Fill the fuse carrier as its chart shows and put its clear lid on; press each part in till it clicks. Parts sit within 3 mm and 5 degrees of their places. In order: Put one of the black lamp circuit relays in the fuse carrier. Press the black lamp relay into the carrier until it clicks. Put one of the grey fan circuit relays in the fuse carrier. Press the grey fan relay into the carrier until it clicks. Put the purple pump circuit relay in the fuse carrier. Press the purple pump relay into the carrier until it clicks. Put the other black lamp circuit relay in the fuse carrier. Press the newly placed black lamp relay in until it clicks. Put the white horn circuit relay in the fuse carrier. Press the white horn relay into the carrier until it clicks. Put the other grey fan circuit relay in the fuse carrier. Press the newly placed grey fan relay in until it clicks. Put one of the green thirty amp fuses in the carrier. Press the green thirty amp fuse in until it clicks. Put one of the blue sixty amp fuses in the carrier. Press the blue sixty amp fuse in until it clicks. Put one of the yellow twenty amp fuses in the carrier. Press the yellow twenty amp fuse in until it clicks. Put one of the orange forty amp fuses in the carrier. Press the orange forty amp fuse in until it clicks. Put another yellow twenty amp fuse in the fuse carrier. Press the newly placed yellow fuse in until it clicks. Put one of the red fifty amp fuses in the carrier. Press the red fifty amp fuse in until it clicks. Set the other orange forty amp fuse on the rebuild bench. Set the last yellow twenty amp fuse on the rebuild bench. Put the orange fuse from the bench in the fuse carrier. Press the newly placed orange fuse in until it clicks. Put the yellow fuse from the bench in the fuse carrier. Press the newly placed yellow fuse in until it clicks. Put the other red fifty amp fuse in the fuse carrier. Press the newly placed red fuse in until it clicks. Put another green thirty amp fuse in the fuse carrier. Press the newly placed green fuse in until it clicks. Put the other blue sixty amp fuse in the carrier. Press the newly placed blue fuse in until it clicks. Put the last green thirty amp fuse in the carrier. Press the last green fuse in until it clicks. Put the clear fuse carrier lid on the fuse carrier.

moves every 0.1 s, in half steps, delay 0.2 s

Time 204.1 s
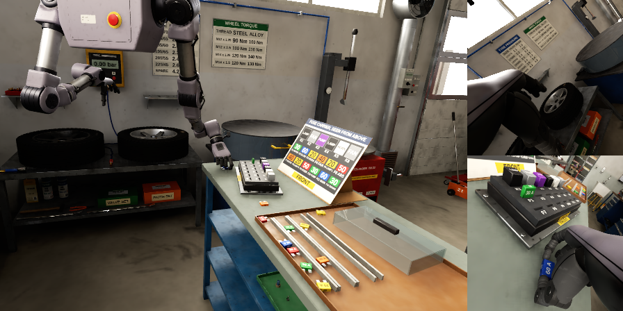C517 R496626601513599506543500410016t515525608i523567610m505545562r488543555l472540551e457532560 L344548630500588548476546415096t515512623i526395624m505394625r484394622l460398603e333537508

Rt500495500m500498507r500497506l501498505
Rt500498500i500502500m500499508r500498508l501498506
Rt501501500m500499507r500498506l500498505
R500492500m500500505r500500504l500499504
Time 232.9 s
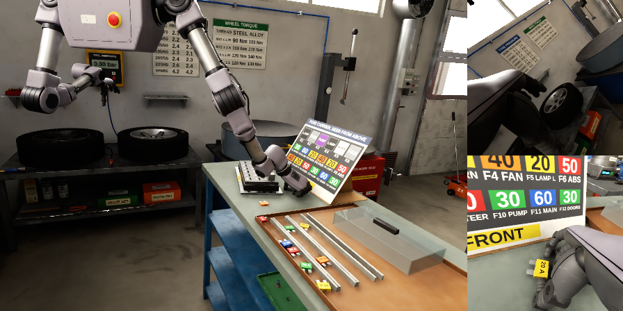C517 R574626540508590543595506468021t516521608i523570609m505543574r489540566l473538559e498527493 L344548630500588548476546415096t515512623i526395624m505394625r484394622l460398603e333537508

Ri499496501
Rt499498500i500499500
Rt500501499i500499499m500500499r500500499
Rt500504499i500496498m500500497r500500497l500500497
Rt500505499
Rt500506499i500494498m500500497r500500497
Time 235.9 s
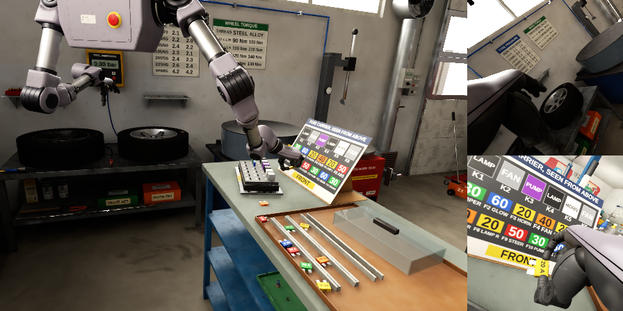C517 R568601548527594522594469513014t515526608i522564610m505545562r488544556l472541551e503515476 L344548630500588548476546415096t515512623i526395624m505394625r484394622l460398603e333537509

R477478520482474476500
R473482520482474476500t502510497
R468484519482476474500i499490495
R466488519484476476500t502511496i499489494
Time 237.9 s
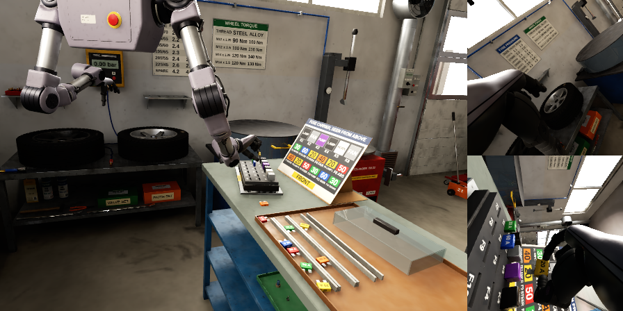C517 R535595568585550515508459591014t516526609i522564610m505545562r488544556l472541551e484527478 L344548630499588548476546415096t515512623i526395624m505394625r484394622l460398603e334537508

R496532503
R500530500500498500500
R500526500
R500514500
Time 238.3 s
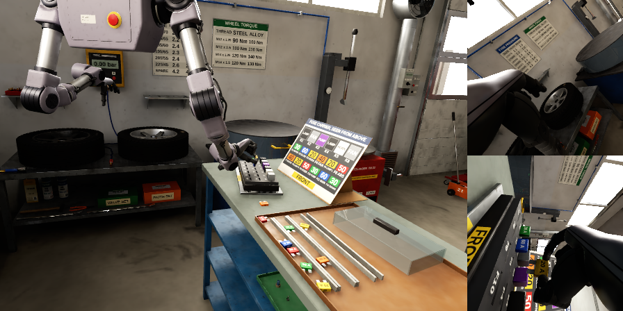C517 R532600570589543517498467594014t516526609i522564610m505545562r488544556l472541551e482530482 L344548630499588548476546415096t515512623i526395624m505394625r484394622l460398603e334537508

R500506500
hold
hold
R500506502500502500500
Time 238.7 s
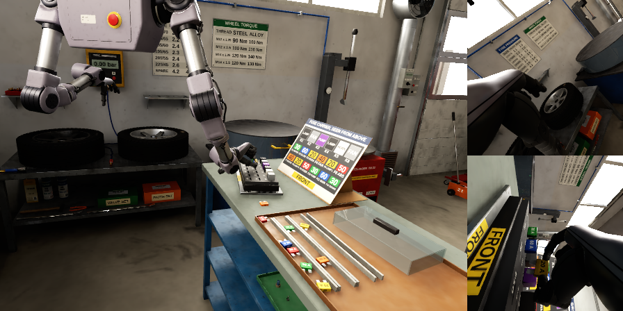C517 R532604570589543517498467594014t516526609i522564610m505545562r488544556l472541551e481531484 L344548630500588548476546415096t515512623i526395624m505394625r484394622l460398603e334537508

R500512502
R500514502
R500514500
R500512498
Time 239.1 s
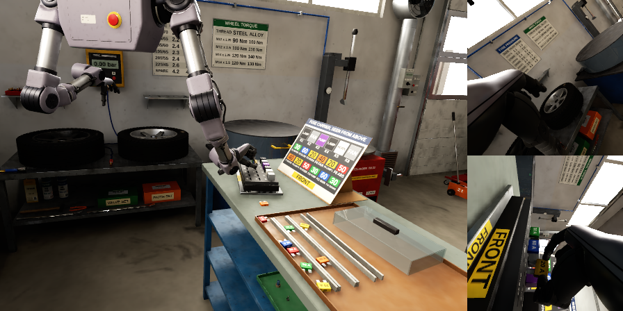C517 R532605570589543517498467594014t516526609i522564610m505545562r488544556l472541551e481532485 L344548630499588548476546415096t515512623i526395624m505394625r484394622l460398603e333537508

R498514498
R497514496t502511496
R497514496t503513495i499487493
R500508498t503515495i499486493
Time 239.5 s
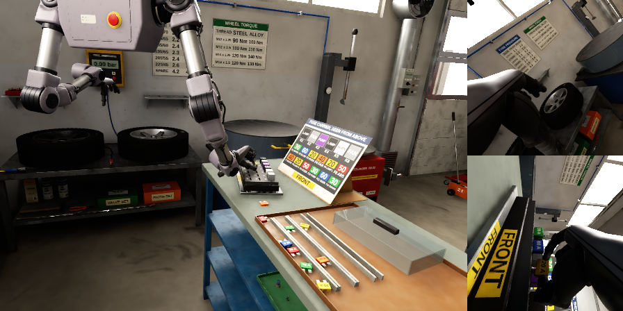C517 R532607570589543517498466594014t515526608i522564610m505545562r488544556l472541551e480533487 L344548630500588548476546415096t515512623i526395624m505394625r484394622l460398603e334537508

R500504498t504516494i499484491
Rt504518493i499482490
Rt504520492i498481489
hold
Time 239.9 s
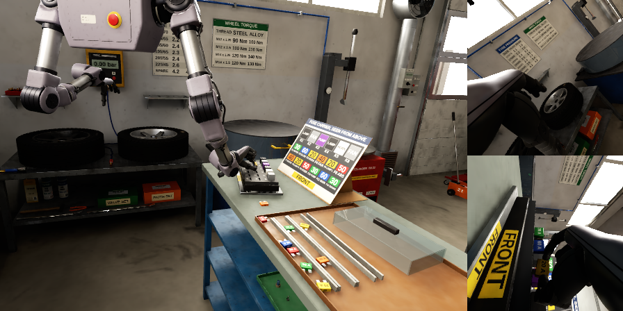C517 R532607570589543517499466594014t515526608i522564609m505545562r488544556l472541551e480533487 L344548630500588548476546415096t515512623i526395624m505394625r484394622l460398603e334537508

hold
Rt502511496i499489495
Rt500499500i500499500
Ri500501500
Rt500499500
R500504500t500499500i500501500
Rt500498500i500501500
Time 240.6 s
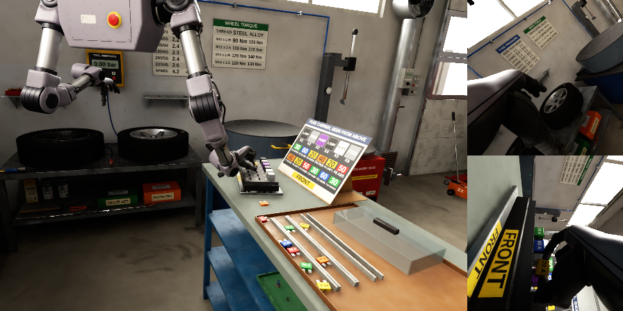C517 R532607570589543517499466594016t515525608i523565609m505545562r488544556l472541551e480533487 L344548630500588548476546415096t515512623i526395624m505394625r484394622l460398603e333537508

Rt500494501i500506500m500500501
Rt501493500i501509500m500499505r500498504l500498504
Rt501496500i501510501m500499506r500497506l500499504
Rt501500500i501509502m500500506r500498507l500499504
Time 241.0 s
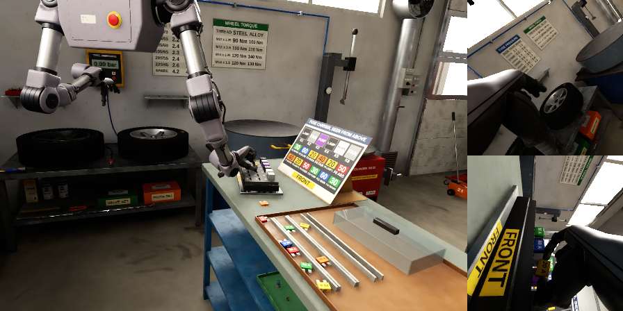C517 R532608570589543517499466594020t515521609i523566608m505545563r488543556l472540551e480533487 L344548630500588548476546415096t515512623i526395624m505394625r484394622l460398603e333537508

R501496504t500502500i501508502m500500506r500499506l500499504
R501486504t500502500m500500505r500499504l500499504
R500478502m500499504r500499503l500499503
R500478500i500499500l500499502
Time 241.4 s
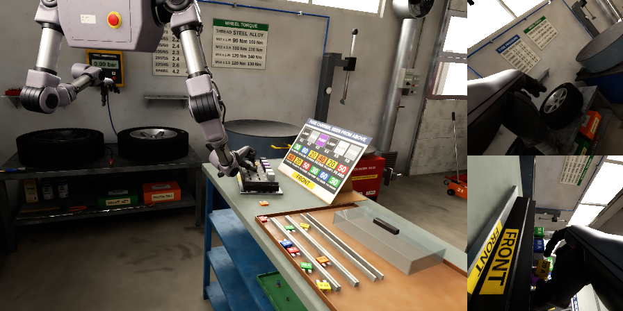C517 R532607570588543517498466594026t516519609i523575609m505544571r489541564l473538557e480533487 L344548630500588548476546415096t515512623i526395624m505394625r484394622l460398603e333537508

R503484490i500496500
R506492475i500495500
R507498467
R506504471
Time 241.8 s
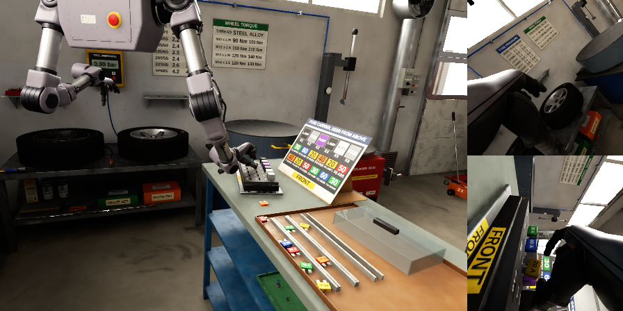C517 R532603569589543517499467594025t516520609i523575610m505543574r489540566l473537559e481531484 L344548630500588548476546415096t515512623i526395624m505394625r484394622l460398603e333537509

R504508483
R501512492
R500514498
R496514501
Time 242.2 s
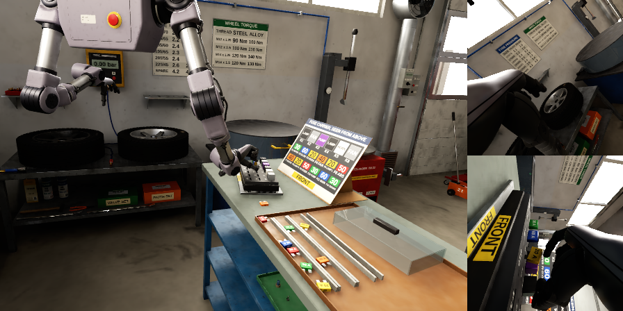C517 R534604564589543517499467594023t516520609i523572610m505543574r489540566l473537559e482529481 L344548630500588548476546415096t515512623i526395624m505394625r484394622l460398603e333537508

R496516501
R496518499
R496520499
R494520499
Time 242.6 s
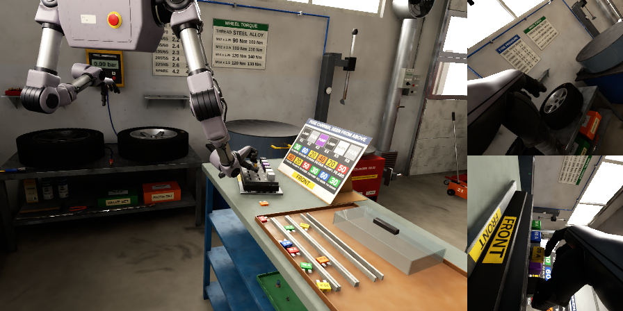C517 R533606565589543517498466594024t516520609i523575610m505543574r489540566l473537559e482530483 L344548630500588548476546415096t515512623i526395624m505394625r484394622l460398603e334537508

R493520495i500495499
R496514488
R496514486i500494499
R495512491i500493499
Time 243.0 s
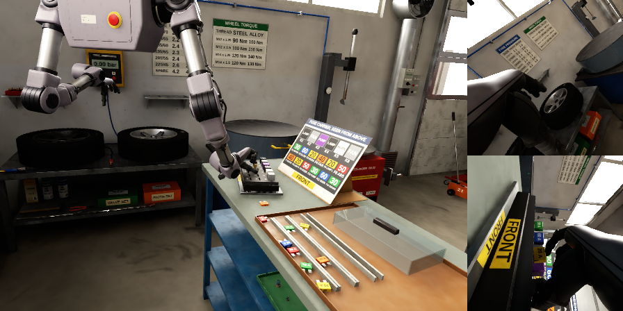C517 R533607565589543517499465594025t516520609i524576610m505543574r489540566l473537559e481531484 L344548630500588548476546415096t515512623i526395624m505394625r484394622l460398603e334537508

R495512495i499492499
Ri499492499
Ri499492499
Ri499492499
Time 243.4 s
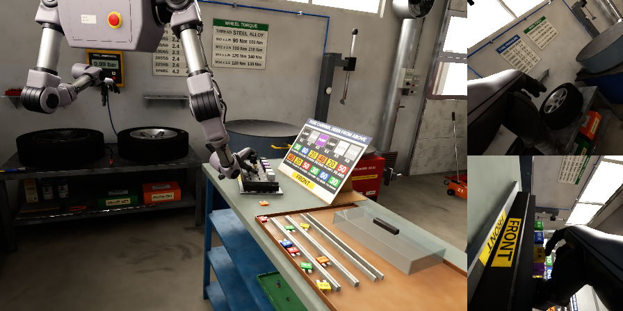C517 R533608565589543517499464593024t516520609i523575610m505543574r489540566l473537559e481531484 L344548630500588548476546415096t515512623i526395624m505394625r484394622l460398603e333537508

Ri499492499
R497502490i500497500
R501482492t500503499i500496498m500500499r500500499l500500499
R503460492t500506499i499493498m500500497r500500497l500500497
R504444497t499500500i500499500m500500501r500501500l500500501
R501452496491496493500t500498500i500502501r500500501l500500501
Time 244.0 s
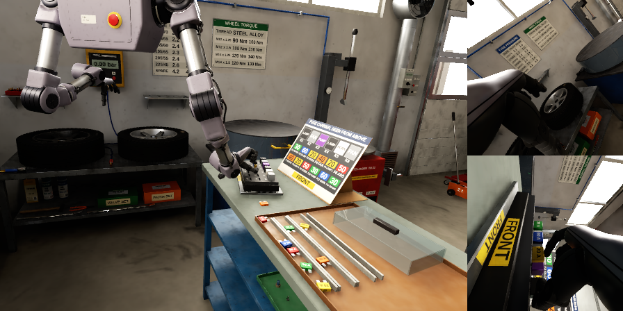C517 R533606564589543517499466594023t516521608i523572610m505543574r489540566l473537559e481531483 L344548630500588548476546415096t515512623i526395624m505394625r484394622l460398603e333537509

R498470488479492483500m500500502
R497486478466486475500
R498490472457482468500
R499490466452480462500
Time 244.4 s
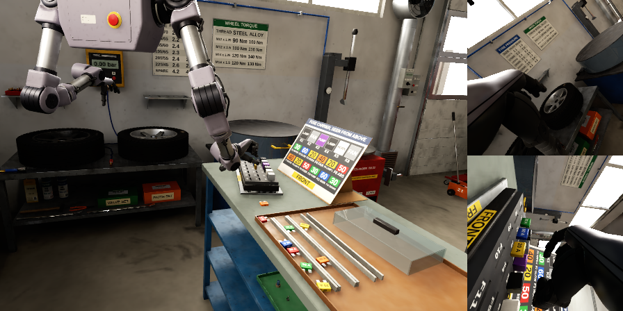C517 R534597563590540516495473596022t515521608i523572610m505543574r489540566l473537559e484526476 L344548630500588548476546415096t515512623i526395624m505394625r484394622l460398603e333537509

R498490462448476459500
R496492460445474457500
R500494460447474457500
R500494458447472455500
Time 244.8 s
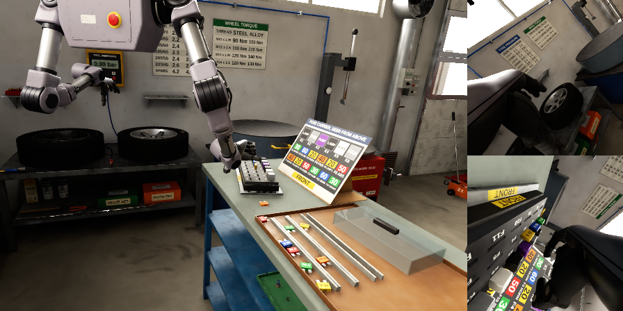C517 R533594556596522519479509597022t516521608i523572610m505543574r489540566l473537559e486521470 L344548630500588548476546415096t515512623i526395624m505394625r484394622l460398603e333537509

R500496458447472455500
R502496457447472457500
R500498458447470457500
R502498457447468457500
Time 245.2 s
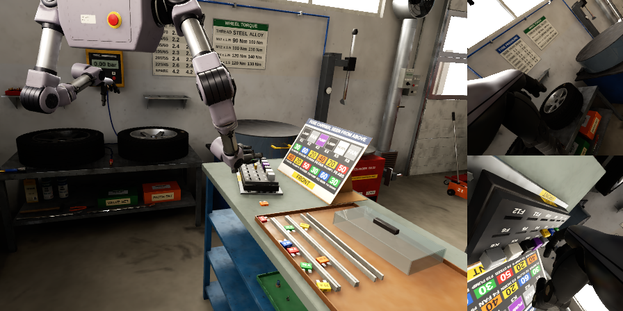C517 R533592548594502533471551581022t516521608i523572610m505543574r489540566l473537559e489514464 L344548630500588548476546415096t515512623i526395624m505394625r484394622l460398603e333537509

R502500457449468457500
R504502459452468459500
R504504457450466459500
R503504467459472468500
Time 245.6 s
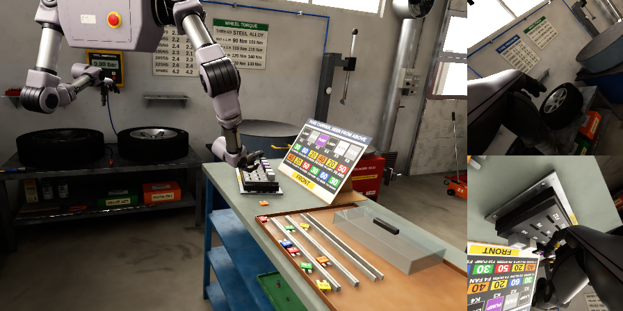C517 R533591541583491554477584550022t516521608i523572610m505543574r489540566l473537559e492508460 L344548630500588548476546415096t515512623i526395624m505394625r484394622l460398603e333537509

R502502484
hold
R498502500500500500500
hold
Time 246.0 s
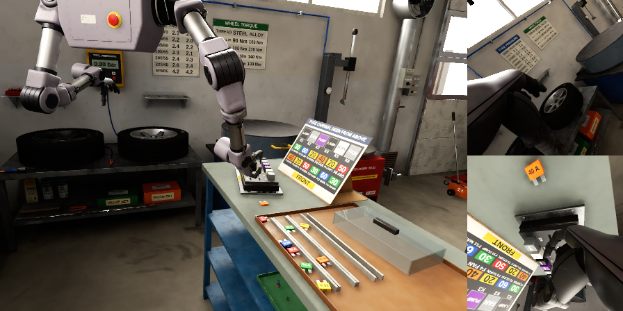C517 R533592535569491571491597522022t516521608i523572610m505543574r489540566l473537559e495503458 L344548630500588548476546415096t515512623i526395624m505394625r484394622l460398603e333537508

R500500500
R503502492491494491500
R503506477470480476500
R505512465457468466500
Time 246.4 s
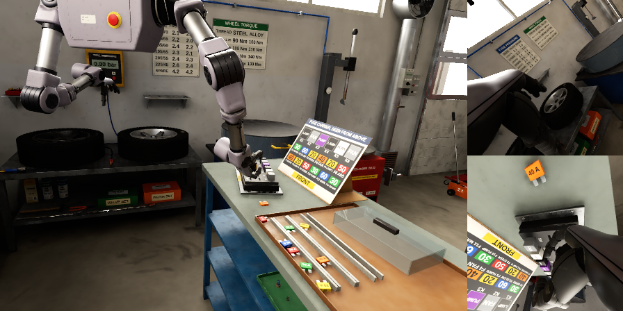C517 R533592535569491572491597521022t516521608i523572610m505543574r489540566l473537559e495503458 L344548630500588548476546415096t515512623i526395624m505394625r484394622l460398603e333537508

R506514461452462462500
R509518462450460461500
R508522460450460461500
R509526462452460461500
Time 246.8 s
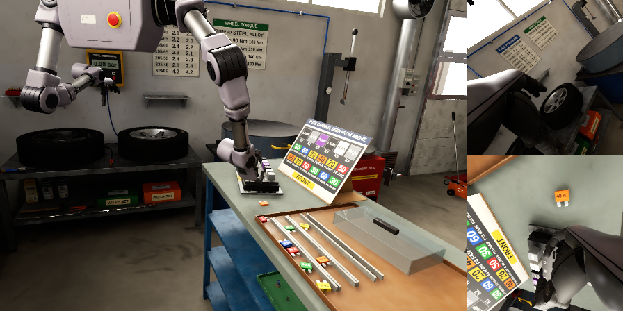C517 R533595528550500587513599492022t516521608i523572610m505543574r489540566l473537559e497500457 L344548630500588548476546415096t515512623i526395624m505394625r484394622l460398603e333537509

R511528464452458461500
R509528466452458462500
R509526466454458464500
R507526465454458464500
